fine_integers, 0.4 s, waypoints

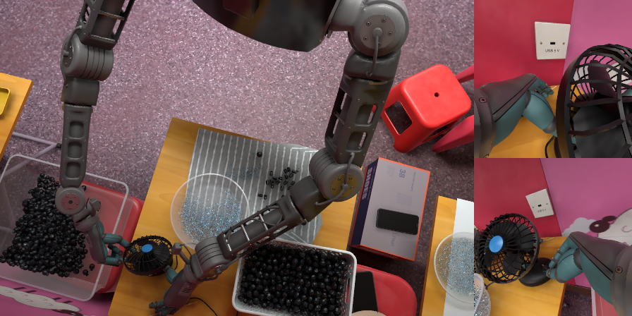R 647 -62 40, -19 74 -64, 97 24 -1, 0, tips 15 38 124, 16 56 125, 6 44 74, -10 40 66. L 688 49 27, 17 -57 -80, -97 -23 -4, 96, tips 35 12 122, 21 -100 126, 4 -100 125, -12 -101 122. Base. Camera 529 195 1150, -22 -10 -97, -44 90 1
64708,-6197,4042,-14598,-18593,-6725,0,1534,3791,12398,1621,5598,12506,633,4362,7449,-1007,4020,6620,68815,4897,2654,20946,-16762,7326,9600,3528,1244,12181,2140,-10023,12584,406,-10018,12547,-1235,-10051,12185,0,0,0

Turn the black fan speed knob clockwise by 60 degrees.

62717,-5586,3555,-14508,-18647,-6683,0,1536,3781,12400,1618,5618,12509,582,4356,7442,-1006,4019,6652,68052,4793,300,21300,-16651,7601,8302,214,-1750,12582,2135,-9987,12569,412,-9982,12537,-1251,-10059,12107,0,1,0
